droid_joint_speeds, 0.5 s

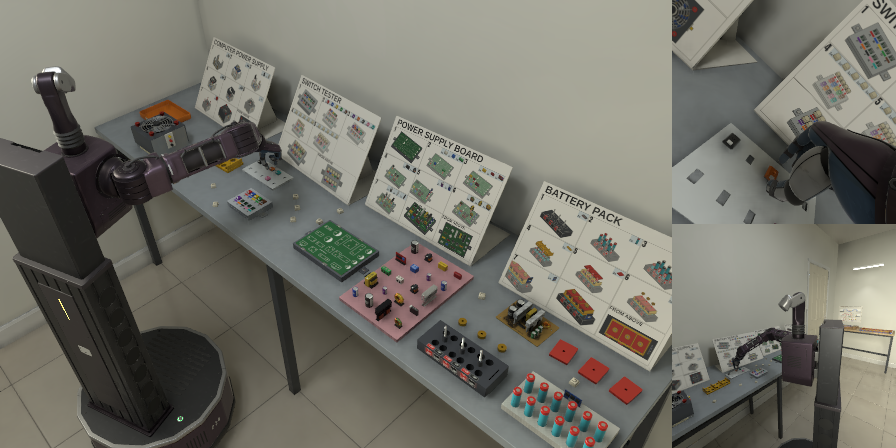R joints 93 32 -120 78 57 -53 87, 632 -188 34, 0 0 -100, 94 -34 0, 13, tips 13 21 105, 13 57 105, 5 37 63, -8 34 55, -18 33 50. Torso joints 595. Base. Camera -810 -1262 1210, 67 39 -64, 46 -89 -6

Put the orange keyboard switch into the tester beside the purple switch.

[-0.05, -0.01, 0.00, -0.03, -0.04, 0.02, 0.02, 0.92, 0.000, 0.009, 0.000, 0.000, -0.007, 0.000, 0.000, 0.000, 0.000, 0.000, 0.000, 0.000, 0.000, 0.000, 0.000, 0.000, 0.000, 0.000, 0.000]
